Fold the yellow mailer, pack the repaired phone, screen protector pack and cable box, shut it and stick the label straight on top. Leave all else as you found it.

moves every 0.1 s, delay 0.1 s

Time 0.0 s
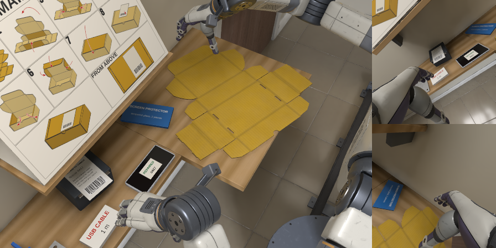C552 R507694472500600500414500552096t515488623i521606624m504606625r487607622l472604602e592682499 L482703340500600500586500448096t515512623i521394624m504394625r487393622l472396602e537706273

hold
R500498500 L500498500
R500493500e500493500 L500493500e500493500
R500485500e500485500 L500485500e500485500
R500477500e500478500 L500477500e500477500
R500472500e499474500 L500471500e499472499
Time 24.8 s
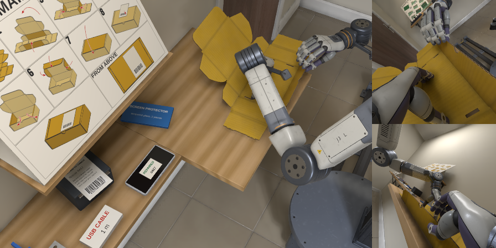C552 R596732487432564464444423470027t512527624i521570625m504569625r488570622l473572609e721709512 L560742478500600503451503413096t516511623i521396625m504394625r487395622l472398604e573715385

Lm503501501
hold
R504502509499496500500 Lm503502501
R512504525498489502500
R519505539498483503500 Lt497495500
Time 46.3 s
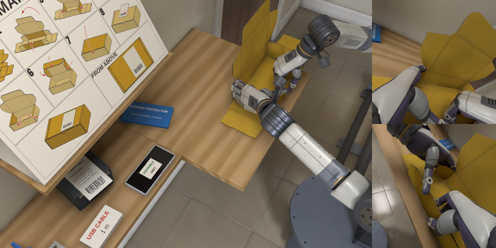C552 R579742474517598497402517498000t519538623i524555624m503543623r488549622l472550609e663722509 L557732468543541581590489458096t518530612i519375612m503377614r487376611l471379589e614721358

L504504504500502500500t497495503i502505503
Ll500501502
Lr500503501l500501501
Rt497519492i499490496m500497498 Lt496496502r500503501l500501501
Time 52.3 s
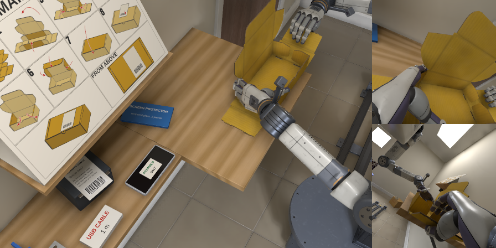C552 R598733520457564437464423447033t515521624i521569625m504570625r488570621l472572609e697709533 L559733468544541580589489456096t521530613i521376613m504378616r488379613l472384593e614721358

R494468492t500505500
R491468488t500506500
R488469483t500506500
R484473477
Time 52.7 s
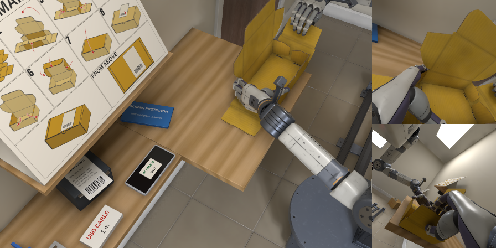C552 R596721516457564436464423447032t515523625i521569625m504570625r488570621l472572609e698706535 L559733469545541580589489456096t521530613i521376613m504378616r488379613l472384593e613721358

R482482473t500504499
R481491472
R483498475
R485501478
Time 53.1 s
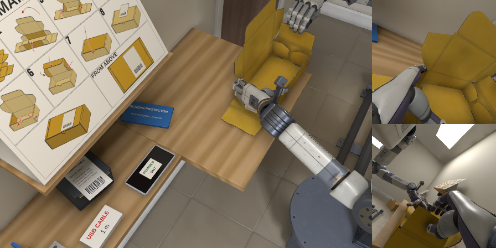C552 R589713507457564436464423447028t515526625i521569625m504570625r488570621l472572609e694708535 L559733469544541580589489456096t521530613i521376613m504378616r488379613l472384593e614721358

R486506480e490506495
R490508486t501501499
R502505503
R514501520
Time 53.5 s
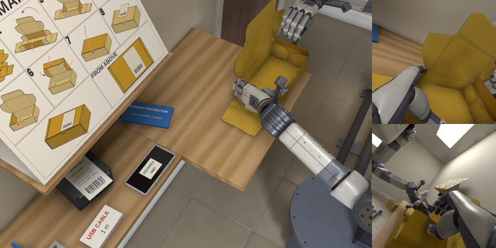C552 R584714499457564436464423447028t515526624i521569625m504570625r488570621l472572609e690710533 L559733469544541580589489456096t521530613i521377613m504378616r488379613l472384593e614721358

R521499530t500499500
R521500532t500498501
R521500533t500497501
R521501532
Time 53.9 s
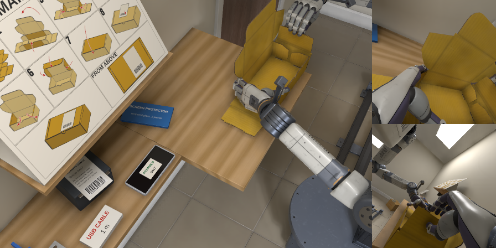C552 R591714509457564436464423447028t515526624i521569625m504570625r488570621l472572609e695707535 L559733469544541580589489456096t521530613i521377613m504378616r488379613l472384593e614721358

R522501534e514487509
R524501536e514486510
R527501540e514485511
R526505539
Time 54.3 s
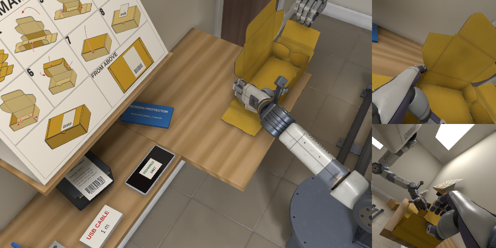C552 R599715522457564436464423447030t515524624i521569625m504570625r488570621l472572609e701703538 L559733469544541580589489456096t521530613i521377613m504378616r488379613l472384593e614721358

R521517532
R513532520
R504545507
R499545498
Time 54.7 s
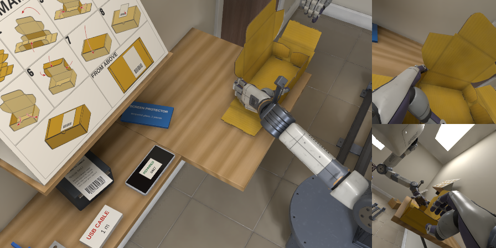C552 R608720534456564436464423447030t515524624i521569625m504570625r488570621l472572609e703701539 L559733469544541580589489456096t521530613i521377613m504378616r488379613l472384593e614721358

R497530496
hold
hold
hold
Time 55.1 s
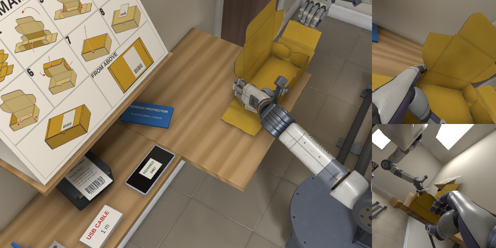C552 R607733534457564436464423447030t515524624i521569625m504570625r488570621l472572609e699705536 L559733469544541580589489456096t521530613i521377613m504378616r488379613l472384593e614721358

R492501488501500499500e501499500
R485501476502501498500e500502497
R480499469503501498500
R481497471
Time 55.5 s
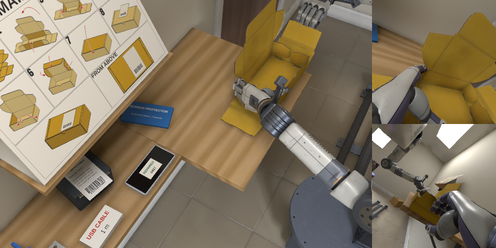C552 R605733529458565437463424446030t515524624i521569625m504569625r488570621l472572609e699705536 L559733469544541580589489456096t521530613i521377613m504378616r488379613l472384593e614721358

R482494474
R483492476500500500500
R485491478
R486493479
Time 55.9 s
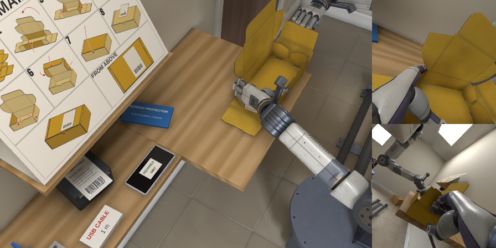C552 R598731519458567439462426445030t515524624i521569625m504569625r488570621l472572609e698708534 L559733469544541580589489456096t521530613i521377613m504378616r488379613l472384593e614721358

R487495481
R488497482
R489499484
R490500485501500499500
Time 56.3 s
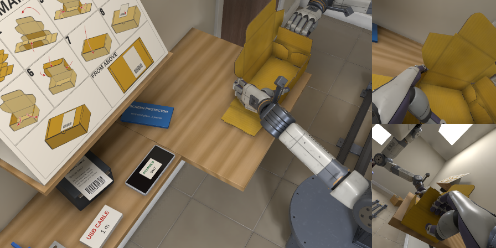C552 R593729512458567439462426445029t515524624i521569625m504569625r488570621l472572609e695710532 L559733469544541580589489456096t521530613i521377613m504378616r488379613l472384593e614721358

R490503487503500498500i500503501
R491505487506500496500i500505501e496498505
R492509490509500494500i500507502m500504501e497495509
R495511493511500492500e498492512
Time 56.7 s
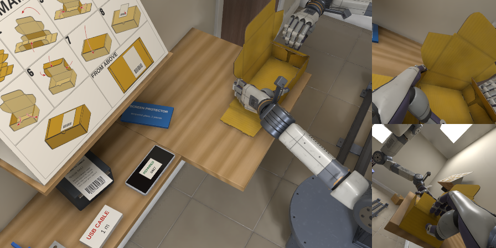C552 R589729507459570441461428443027t515524624i521566625m504567624r488570621l472572609e693710532 L558733468544541580589489456096t521530613i520376612m504378616r488378613l472384593e614721358

R497511496512500492500i500501500m500504502
R498508497513500491500i500498499
R499508498513500491500
R499509498513500491500
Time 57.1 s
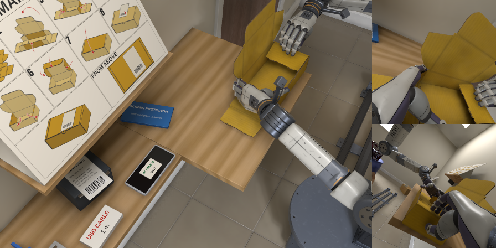C552 R588732505467581452454442433032t515524624i521571625m504572626r488570621l472572609e692707536 L558733468544541580589489456096t521530613i520376612m504378616r488378613l472384593e614721358

R499511498512500491500i500498500m500498500
R498512498513500491500
R498512499513500491500i500496500m500497500r500500501
R499510499513500491500 Lr500501501
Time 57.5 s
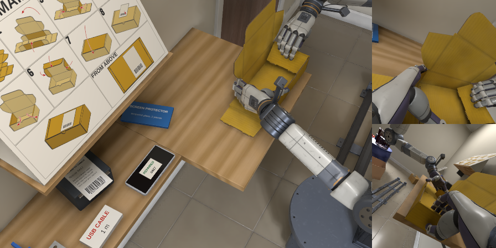C552 R587735504477591466449459425032t515524624i521571625m504572626r488570621l472572609e689704541 L558733468544541580589489456096t521530613i520376613m504378616r488378613l472384593e614721358

R499509499513500491500m500497500
R499507499513500491500
R498507499512501491500i499497500 Lr500502501
R499506499512501492500t500504500i500499500m500498499r500494500l500495500
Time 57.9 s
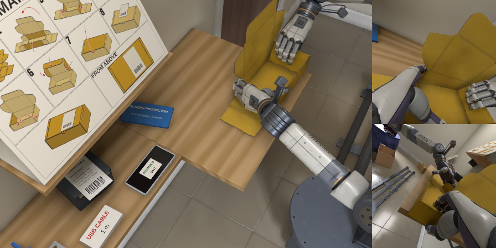C552 R587738504488598482445478419030t515524624i521569625m504570626r488570622l472572609e684702543 L559733469544541580589489456096t521530613i521377613m504378616r488379614l472384593e614721358

R499504499508500494500
R500502501505499497500t500504500i500501500m500499500r500494499l500495500
R501501502501500499500t500504500r500499499l501495500
R502500503499500501500t499504500l501495500
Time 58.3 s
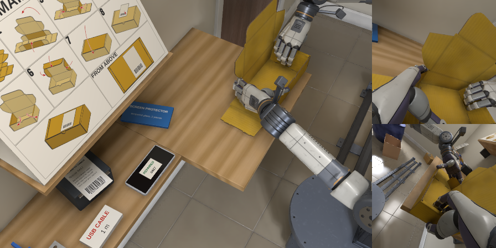C552 R587740504496600493444492418026t516528624i521569625m504568625r488566622l472567609e679702545 L559733469544541580589489456096t521530613i521377613m504378616r488380614l472384593e614721358

R502500504l500495500
R502500504497500502500t500504500r500499500l500496500
R502499504496500503500t500505499i500496499m500497499l500502500
R502498504494501504500t502519493i500488497m500493497r500497499
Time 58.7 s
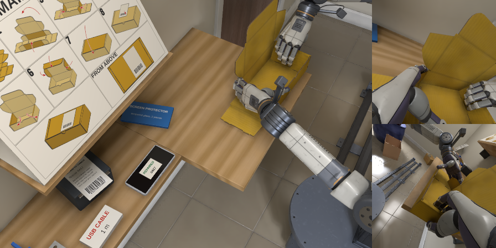C552 R588740505495600492444490418024t515531625i521570626m504569626r487568622l472563609e681702545 L559733469544541580589489456096t521530613i521377613m504378616r488380614l472384593e614721358

R502498505492501505500t503531486i500482495m500489496r500494498l500501500
R502497505490501507500t504533484i499480494m500487495r501493498l500497500
R501497505489500508500l500496499
R501497504489500508500i499481494m501488496l501495499
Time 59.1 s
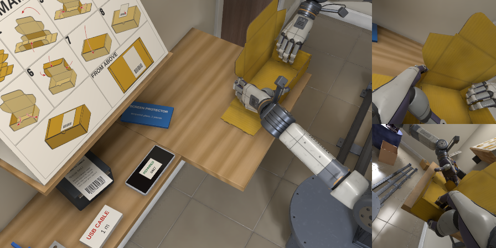C552 R589739506488598482445479419015t515536623i521567625m504567625r487567622l472565609e685702544 L559733469544541580589489456096t521530613i521377614m504378616r488380614l472384593e614721358

R501498503489501508500r500495499l501494499
R500498502489501507500t503525488
R499498502491501506500m500494498
R499497501494501504500
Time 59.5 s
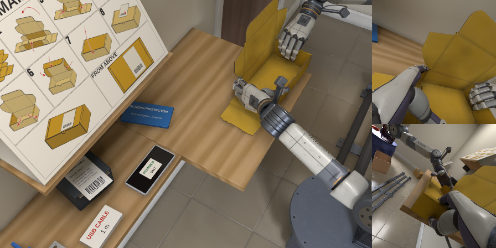C552 R589739506480593470448463423004t516541622i521560624m505560624r488561621l473565609e690703542 L559733469544541580589489456096t521530613i521377613m504378616r488380614l472384593e614721358

hold
Ri500489496r500498500l499493499
R498497501
hold
hold
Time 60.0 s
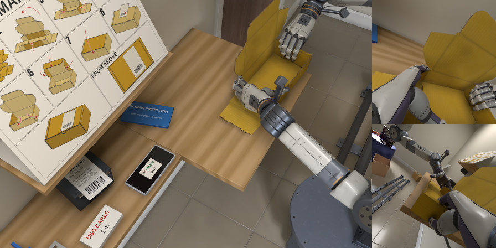C552 R589739506478592467450460423005t516540622i521560624m504559624r488560621l473564609e690703541 L559733469544541580589490456096t521530613i521377613m504378615r488380614l472384593e614721358

R497498499503502498500m500495497r500497499l499493499
R496499497508502494500
R496500496512502491500
R497502495514502490500t502526487
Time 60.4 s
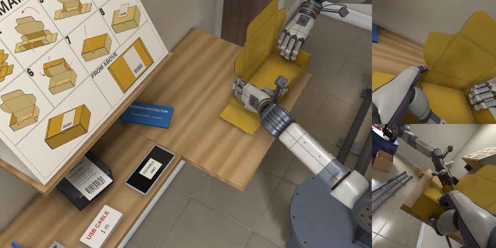C552 R589739506483595475447470421004t516540622i521560624m504560624r488560621l473562609e688702543 L558733469544541580589489456096t521530613i521377613m504378615r487380614l472384593e614721358

R497503495515502490500r501497499l500497499
R496502495514501491500t501520491i499492497m500496498l500498500
R497501497509501494500t500507497i500497499m500499499r500499500l500501500
R498501498504501497500t500499500i500502500m500501500r499502500l500503500
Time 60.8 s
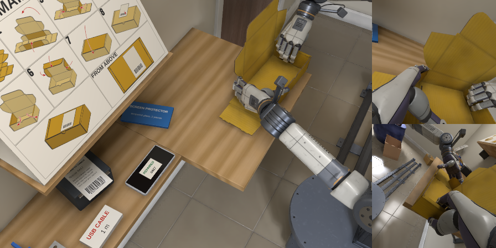C552 R589740506495600494444492417004t516540622i521559624m504559623r488559621l473560608e682701546 L558733469544541580589489456096t521530613i520377613m504378615r487380614l472384593e614721358

Rt500497500i500504501m500504501r499504500l500505500
Rt500496500i500506501m500506501r500506500l499506500
Rt499479501i500519502m500517502r500514501l499516501
Rt499468500i500522501m500521501r500520501l499519501
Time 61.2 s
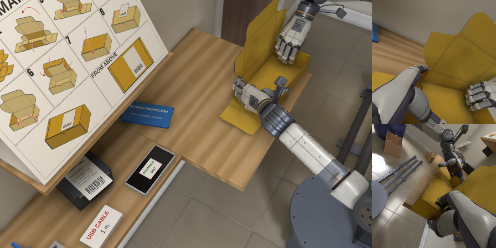C552 R588740505497600495443494418014t516535623i521564624m504564624r487564621l473565609e680701546 L558733469544541580589489456096t521530613i520377613m504378615r487380614l472384593e614721358

Rt499474501i500517501m500517501
Rt500488500m500509500r500512500l501508500
Ri500502500l501505500
hold
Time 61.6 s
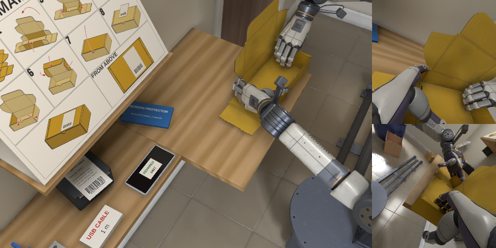C552 R588740505497600495443494418060t515508624i521584626m504583625r487583622l473584610e680701546 L559733469544541580589489456096t521530613i521377613m504378615r487380614l472384593e614721358

hold
R500499500
R500491500
R500482500
R500474501
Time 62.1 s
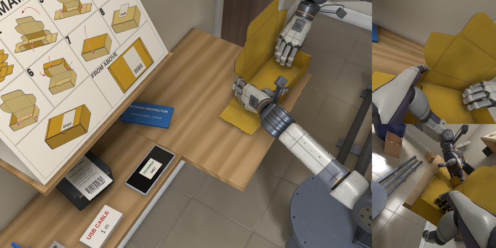C552 R588739505497600495443494418060t515509624i521584626m504584625r487585622l473586610e680700546 L559733469544541580589489456096t521530613i521377613m504378615r487380614l472384593e614721358

R500471501
R500463500
R500460501501500499500
R505472507505500496500
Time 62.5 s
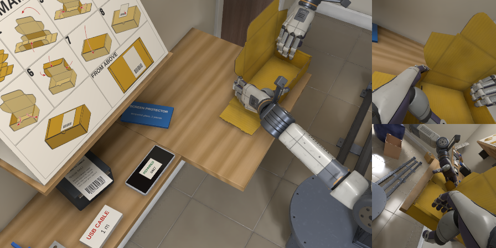C552 R588728506497600495443494418060t515509624i521584626m504584625r487585622l473586610e678697549 L559733469544541580589489456096t521530613i521377613m504378615r487380614l472384593e614721358

R510490514509500493500
R512503517511500492500
R511507515510500493500
R507511510507500495500
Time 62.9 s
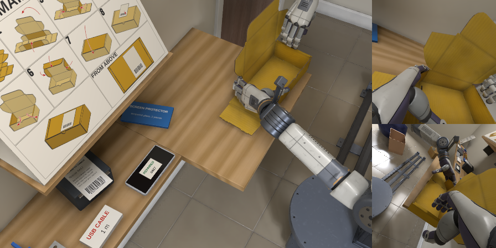C552 R592721510504600505443506418060t515509624i521584626m504584625r487585622l473586610e676693553 L559733469544541580589489456096t521530613i521377613m504378615r487380614l472384593e614721358

R503514505
R501515502
R501514501
R502514502
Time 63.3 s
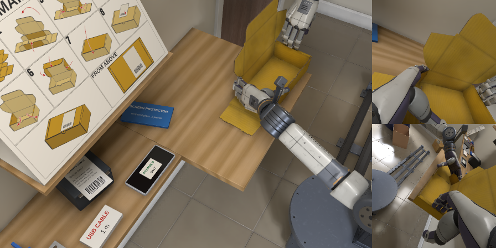C552 R593725513507599511444513418060t515509624i521583625m504584625r487585622l473586610e676692553 L559733469544541580589489456096t521530613i520377613m504378615r487380614l472384593e614721358

hold
Ri500503501m500501501
Ri500504501m500502501
hold
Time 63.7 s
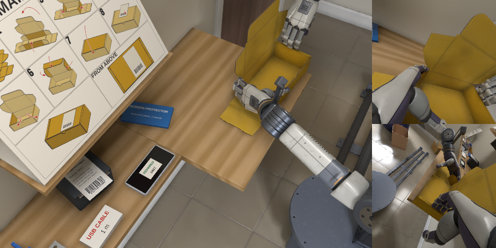C552 R593725513506599509443511418059t515509624i521582625m504583625r487585622l473586610e677692553 L559733468544541580589489456096t521529613i520377614m504378615r487380614l472384593e614721358

Ri500505501
hold
Ri500505501m500502501
Ri500506501m501502501
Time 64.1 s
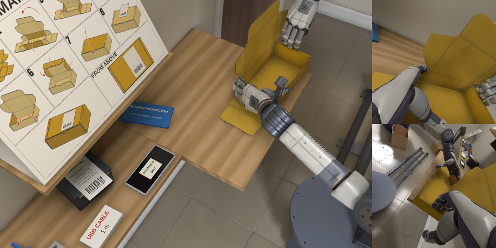C552 R593725513506599509443510418059t515509624i521583625m504584625r487585622l473586610e677692553 L559733468544541580589489456096t521529613i520378614m504378615r487380614l472384593e614721358

hold
hold
Ri500506500
hold
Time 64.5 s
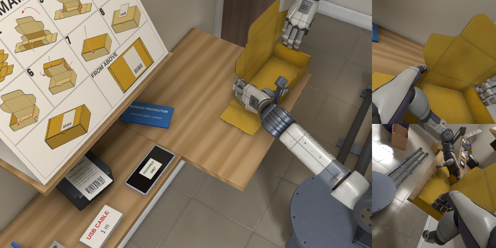C552 R593725513505599509443510418060t515509624i521583626m504585625r487585622l473586610e677692553 L559733468544541580589489456096t521529613i520378614m504378615r487380614l472384593e614721358

hold
R502503500502499498500t500510500i500494500m500492500r500492500l499493500
R502494496501498498500t500513500i500488500m500488500r500488500l499490500
R502492485496495501500m500488500r500488500l500491499
R502494475492492505500t500504500i500498500m500499500r500495500l500496499
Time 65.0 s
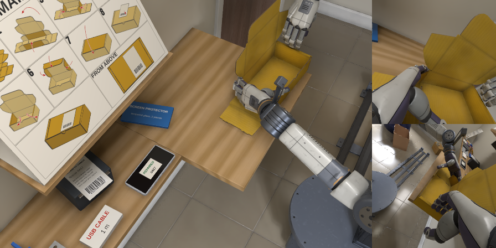C552 R594724512506599509445511417043t515518624i521576626m504576625r487576622l472578610e677692553 L559733469544541580589489456096t521530613i520378614m504378615r487380614l472384593e614721358

R503506472490491506500t501516497i500493499m500497499r500496500l500495500
R502516478492493505500t500502500i500496500m500496500r500497500
R500527488495496503500t499502501m500495500
R500532495t499498501i500496500m500496500r500495500l500495500
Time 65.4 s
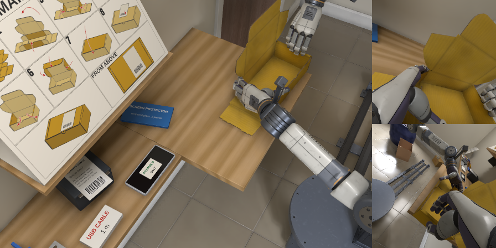C552 R594727502499600498453497412028t516528623i521569625m504571625r487571622l473573609e679695551 L559733469544541580589489456096t521530613i521378614m504378615r487380614l472384593e614721358

R500530499t500502501i500495500m500495500r500495500l500495500
R500524500t500504500m500495500r500495500l500495500 L500502501500501500500
R500520500t500504500i500496500m500495500r500495500l500494500 L499498504497504495500
R500518501t500505500i500495500m500495500r500495500l500494500 L497494505494507491500
